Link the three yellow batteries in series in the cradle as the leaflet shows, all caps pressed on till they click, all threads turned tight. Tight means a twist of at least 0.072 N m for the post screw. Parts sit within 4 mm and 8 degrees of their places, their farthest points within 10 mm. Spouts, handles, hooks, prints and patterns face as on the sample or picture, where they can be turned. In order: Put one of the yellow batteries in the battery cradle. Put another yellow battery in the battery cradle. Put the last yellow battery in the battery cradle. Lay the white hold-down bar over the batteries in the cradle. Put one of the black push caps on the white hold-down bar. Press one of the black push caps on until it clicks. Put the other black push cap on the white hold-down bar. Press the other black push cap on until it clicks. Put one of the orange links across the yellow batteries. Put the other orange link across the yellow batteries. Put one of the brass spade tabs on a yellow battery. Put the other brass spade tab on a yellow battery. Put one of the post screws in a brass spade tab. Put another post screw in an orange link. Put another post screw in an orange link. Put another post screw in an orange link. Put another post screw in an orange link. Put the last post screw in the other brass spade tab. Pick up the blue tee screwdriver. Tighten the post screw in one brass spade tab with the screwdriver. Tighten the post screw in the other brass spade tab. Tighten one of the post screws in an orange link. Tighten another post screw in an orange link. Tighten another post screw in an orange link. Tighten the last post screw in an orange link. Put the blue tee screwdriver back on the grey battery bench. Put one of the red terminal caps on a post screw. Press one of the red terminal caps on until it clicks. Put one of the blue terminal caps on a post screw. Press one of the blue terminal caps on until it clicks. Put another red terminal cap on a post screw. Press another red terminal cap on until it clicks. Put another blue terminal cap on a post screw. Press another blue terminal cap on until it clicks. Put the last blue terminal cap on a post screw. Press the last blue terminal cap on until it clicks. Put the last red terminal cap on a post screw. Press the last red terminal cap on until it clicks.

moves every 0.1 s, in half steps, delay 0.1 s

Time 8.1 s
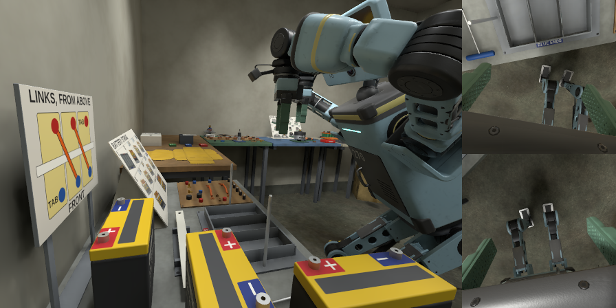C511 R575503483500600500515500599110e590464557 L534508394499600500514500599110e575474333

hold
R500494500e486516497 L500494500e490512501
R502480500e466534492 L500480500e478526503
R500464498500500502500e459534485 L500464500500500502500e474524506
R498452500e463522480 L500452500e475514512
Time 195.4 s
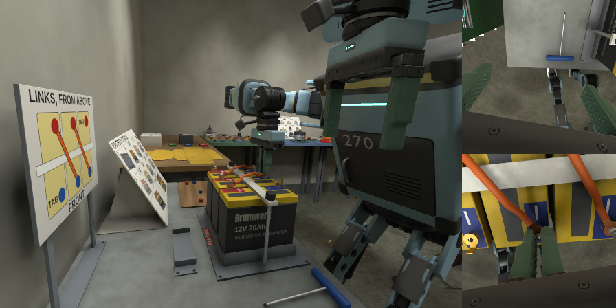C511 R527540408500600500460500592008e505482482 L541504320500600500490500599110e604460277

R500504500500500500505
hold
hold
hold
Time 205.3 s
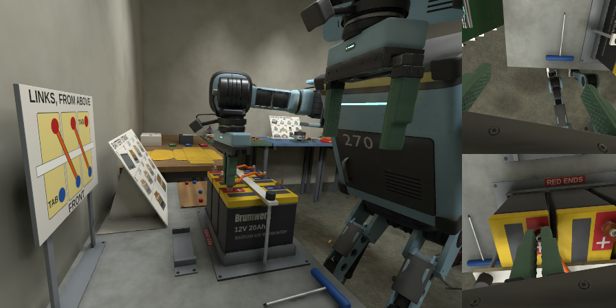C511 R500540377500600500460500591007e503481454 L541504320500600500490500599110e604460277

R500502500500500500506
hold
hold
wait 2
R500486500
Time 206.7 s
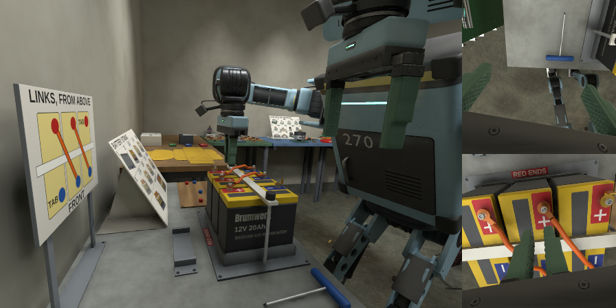C511 R500532403500600499463501593013e505477480 L541504320500600500490500599110e604460277

R501500608502504500500
R501498608500504500500
R501500610500504500500
R501504606502504500500
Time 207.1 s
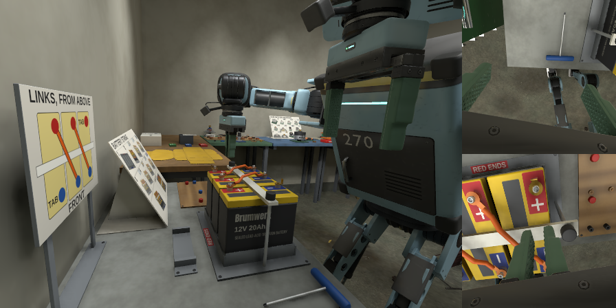C511 R500532427500600499466501594013e514479503 L541504320500600500490500599110e604460277

R501508604502506500500
R501518602
R501530600502504498500
R502540596502504498500
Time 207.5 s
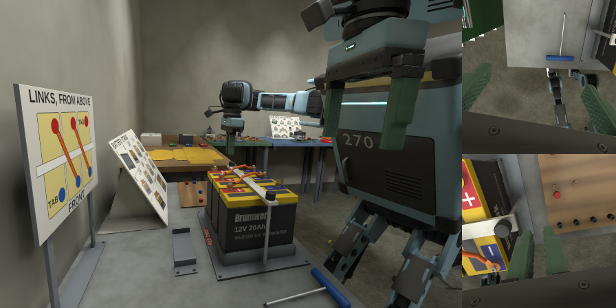C511 R500536450500600500469500595013e528483522 L541504320500600500490500599110e604460277

R502546594500504500500
R500548594500506500500
R502550596
R502550596502504500500e572510539
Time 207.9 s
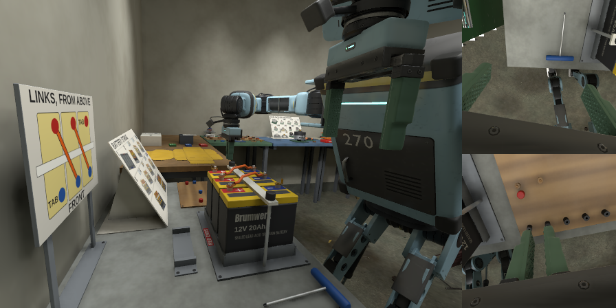C511 R501546471501600500472500596013e545485534 L541504320500600500490500599110e604460277

R502548594500504500500e568512535 Le498502500
R500548594500504500500
R500548594500506502500
R504552594502506500500
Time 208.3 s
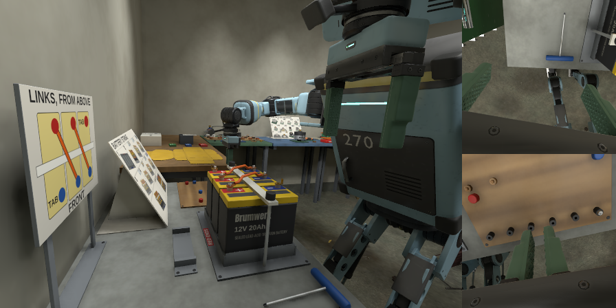C511 R501557492500600500476501597013e559487540 L541504320500600500490500599110e604460277

R502548594
R500544588500504500500
R501540578e528504508
R500530556
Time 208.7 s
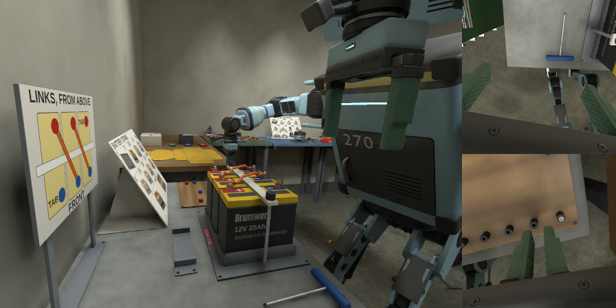C511 R501567511501600499479501598013e566487542 L541504320500600500490500599110e604460277

R500518534502502500500
R501508516
hold
hold
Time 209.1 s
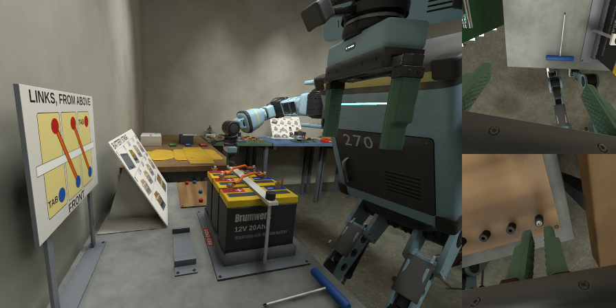C511 R501570516500600500480500598013e567487543 L541504320500600500490500599110e604460277

hold
R498512498
R498526498
R500540500
R500544500
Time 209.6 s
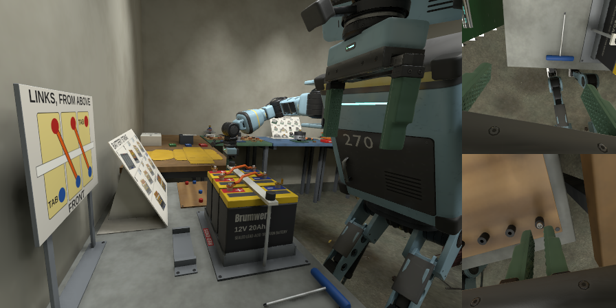C511 R501574516501600500480500598013e565487542 L541504320500600500490500599110e604460277

R500534500
R500522500
R500510500
hold
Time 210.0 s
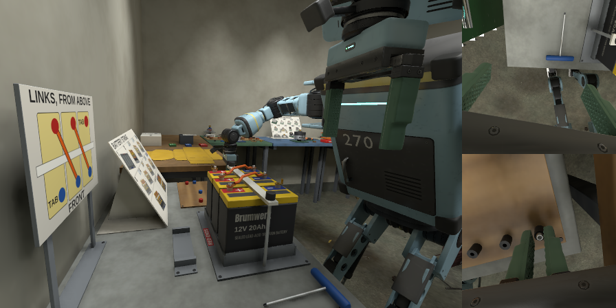C511 R501580516501600500480500598013e562487541 L541504320500600500490500599110e604460277

hold
R500498500500500500487
hold
hold
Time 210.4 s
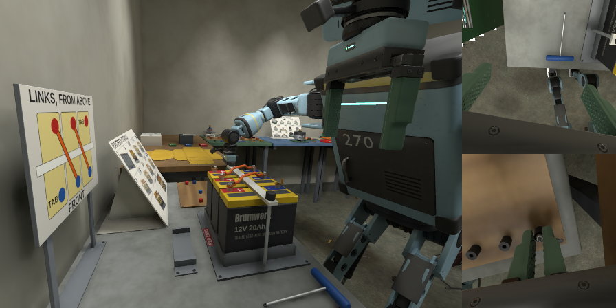C511 R501580516501600500480500598008e562487541 L541504320500600500490500599110e604460277

hold
hold
hold
R500490496
R503476490
